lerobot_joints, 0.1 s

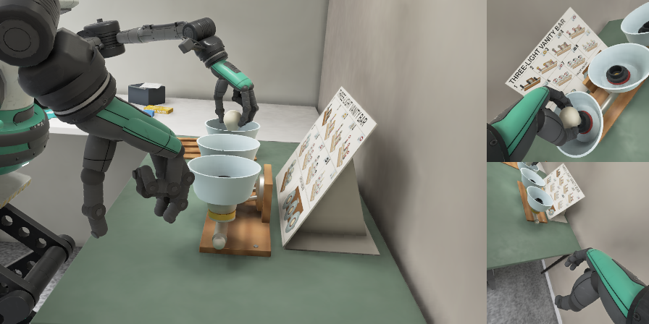R joints 113 100 -74 104 116 -84 -35, 424 -441 233, 1 -1 -100, 74 67 0, 62, tips 14 8 124, 23 85 125, 6 85 126, -10 40 66, -22 39 60. L joints 142 82 -115 121 89 -64 20, 504 279 175, -1 1 -100, -94 35 1, 35, tips 15 -21 124, 24 -71 126, 6 -72 125, -10 -42 57, -22 -42 51. Torso joints 156. Base. Camera 534 -945 457, 0 95 -30, 100 2 6
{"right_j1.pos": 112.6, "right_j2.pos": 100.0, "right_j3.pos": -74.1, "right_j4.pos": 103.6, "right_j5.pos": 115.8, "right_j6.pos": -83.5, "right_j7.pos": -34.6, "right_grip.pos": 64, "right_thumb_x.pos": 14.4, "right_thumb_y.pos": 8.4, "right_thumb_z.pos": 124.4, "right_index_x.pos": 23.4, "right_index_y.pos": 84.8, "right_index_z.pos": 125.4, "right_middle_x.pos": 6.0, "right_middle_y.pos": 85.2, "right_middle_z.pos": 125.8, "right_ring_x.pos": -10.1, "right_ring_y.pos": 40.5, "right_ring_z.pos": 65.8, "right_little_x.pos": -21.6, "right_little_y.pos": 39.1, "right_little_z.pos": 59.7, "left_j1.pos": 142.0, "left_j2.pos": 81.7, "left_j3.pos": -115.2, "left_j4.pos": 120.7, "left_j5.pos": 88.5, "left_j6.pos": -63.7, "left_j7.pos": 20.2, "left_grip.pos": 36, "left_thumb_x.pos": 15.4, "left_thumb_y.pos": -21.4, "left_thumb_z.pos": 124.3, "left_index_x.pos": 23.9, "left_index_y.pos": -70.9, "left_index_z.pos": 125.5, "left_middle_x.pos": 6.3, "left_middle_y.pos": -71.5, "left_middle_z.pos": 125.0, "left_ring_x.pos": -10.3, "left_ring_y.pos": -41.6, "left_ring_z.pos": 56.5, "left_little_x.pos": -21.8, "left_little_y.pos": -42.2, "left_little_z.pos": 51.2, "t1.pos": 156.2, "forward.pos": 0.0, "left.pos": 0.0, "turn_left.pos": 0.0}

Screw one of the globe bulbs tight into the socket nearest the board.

{"right_j1.pos": 112.5, "right_j2.pos": 100.0, "right_j3.pos": -74.1, "right_j4.pos": 103.6, "right_j5.pos": 115.7, "right_j6.pos": -83.5, "right_j7.pos": -34.7, "right_grip.pos": 64, "right_thumb_x.pos": 14.5, "right_thumb_y.pos": 8.5, "right_thumb_z.pos": 124.4, "right_index_x.pos": 23.4, "right_index_y.pos": 85.0, "right_index_z.pos": 125.3, "right_middle_x.pos": 6.0, "right_middle_y.pos": 85.4, "right_middle_z.pos": 125.8, "right_ring_x.pos": -10.2, "right_ring_y.pos": 40.8, "right_ring_z.pos": 65.2, "right_little_x.pos": -20.6, "right_little_y.pos": 39.4, "right_little_z.pos": 59.9, "left_j1.pos": 137.3, "left_j2.pos": 80.0, "left_j3.pos": -112.4, "left_j4.pos": 110.7, "left_j5.pos": 110.7, "left_j6.pos": -62.8, "left_j7.pos": -19.1, "left_grip.pos": 21, "left_thumb_x.pos": 15.2, "left_thumb_y.pos": -31.4, "left_thumb_z.pos": 122.5, "left_index_x.pos": 23.2, "left_index_y.pos": -63.9, "left_index_z.pos": 123.5, "left_middle_x.pos": 6.3, "left_middle_y.pos": -65.3, "left_middle_z.pos": 123.2, "left_ring_x.pos": -10.2, "left_ring_y.pos": -43.5, "left_ring_z.pos": 55.6, "left_little_x.pos": -21.4, "left_little_y.pos": -42.2, "left_little_z.pos": 51.0, "t1.pos": 156.3, "forward.pos": 0.0, "left.pos": 0.0, "turn_left.pos": 0.0}
